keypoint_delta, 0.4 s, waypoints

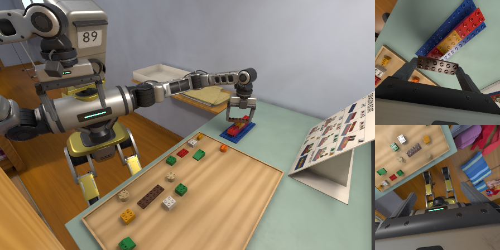R -288 244 436, 0 100 0, -83 0 -56, 110. L 251 462 750, -1 100 -1, 99 1 -13, 95. Base. Camera 563, 1 56 83, 100 -1 0

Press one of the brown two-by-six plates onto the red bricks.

R500500500 L546493567474499456529502545 B500500500
